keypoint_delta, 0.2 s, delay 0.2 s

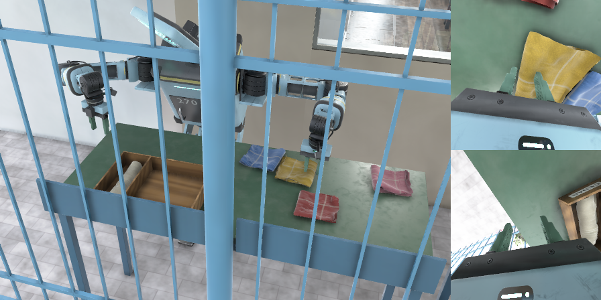R -502 1031 1613, 0 100 -1, 86 -1 -50, 58. L 342 1136 1480, -5 100 2, -94 -5 32, 37. Base. Camera 1170, 0 58 82, 100 0 0

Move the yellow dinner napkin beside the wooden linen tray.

R500500500 L500511500500500500500500500 B500500500
